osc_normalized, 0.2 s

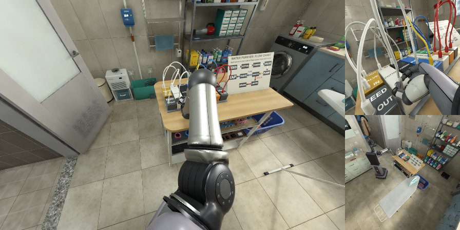R 424 -609 852, 89 -19 -41, -18 -98 8, 2, tips 19 28 91, 15 49 92, 6 38 53, -8 37 47. Base. Head -55 48. Camera 94 -65 1385, 39 -55 -74, -82 -58 0

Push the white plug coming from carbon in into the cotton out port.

[0.014, -0.006, -0.012, -0.045, 0.000, 0.000, 1.00, 0.000, 0.000, 0.000, 0.000, 0.000, 0.000, 0.000, 0.000, 0.000, 0.000, 0.000, 0.000, 0.000, 0.000, 0.000, 0.000, 0.000]
